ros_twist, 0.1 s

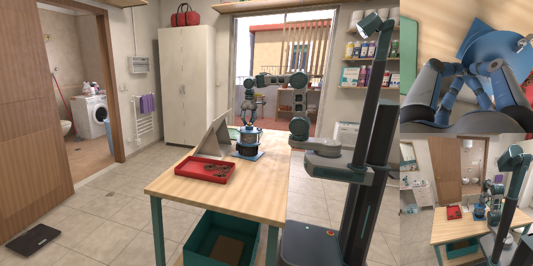R 541 -28 207, 0 0 -100, 47 88 0, 23, tips 0 -21 158, 21 0 158, 0 21 157, -21 0 158. Base. Camera 291 1434 585, 36 -88 -29, -93 -38 -1

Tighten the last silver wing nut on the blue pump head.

twist: {linear: {x: 0.000, y: 0.000, z: 0.000}, angular: {x: 0.00, y: 0.00, z: 0.00}}
gripper: {position: 0.023}
thumb: {thumb_x: 0.000, thumb_y: 0.000, thumb_z: 0.000}
index: {index_x: 0.000, index_y: 0.000, index_z: 0.000}
middle: {middle_x: 0.000, middle_y: 0.000, middle_z: 0.000}
ring: {ring_x: 0.000, ring_y: 0.000, ring_z: 0.000}
cmd_vel: {linear: {x: 0.000, y: 0.000}, angular: {z: 0.00}}
